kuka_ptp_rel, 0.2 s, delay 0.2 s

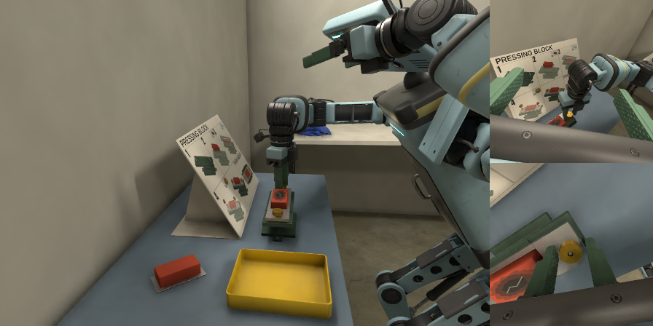R joints 120 2 -81 83 -93 99 96, 490 61 892, 0 0 -100, -27 -96 0, 34. L joints 49 91 39 136 -66 52 18, 369 243 1233, 71 -66 -25, -69 -72 -3, 110. Torso joints 332. Base. Camera 387 916 1229, 23 -93 -30, -97 -23 -3

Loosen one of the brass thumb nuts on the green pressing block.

R: PTP_REL {A1 0.01, A2 0.01, A3 -0.11, A4 -0.04, A5 0.09, A6 -0.16, A7 24.07}
L: PTP_REL {A1 -0.03, A2 -0.05, A3 -0.03, A4 0.03, A5 -0.05, A6 0.00, A7 0.00}
